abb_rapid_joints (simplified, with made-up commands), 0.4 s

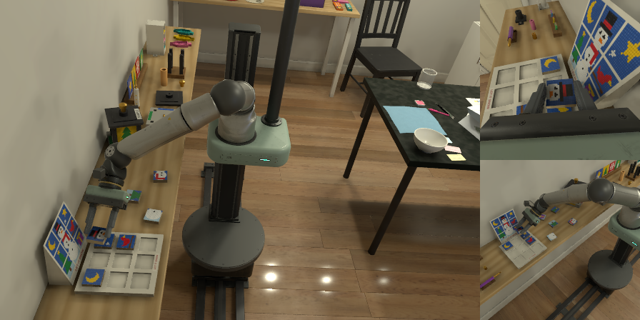R joints 4 57 -56 102 -55 -62 -115, 603 -387 915, 82 -12 -56, -15 -99 0, 46. Torso joints 493. Base. Camera 1343 -91 1799, -78 7 -63, 1 100 10
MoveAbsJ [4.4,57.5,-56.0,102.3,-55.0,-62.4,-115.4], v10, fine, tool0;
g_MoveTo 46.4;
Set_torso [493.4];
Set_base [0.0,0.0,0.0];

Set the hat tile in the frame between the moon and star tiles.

MoveAbsJ [7.0,62.2,-53.8,92.6,-57.5,-65.5,-114.4], v150, fine, tool0;
g_MoveTo 35.4;
Set_base [0.1,0.0,0.0];
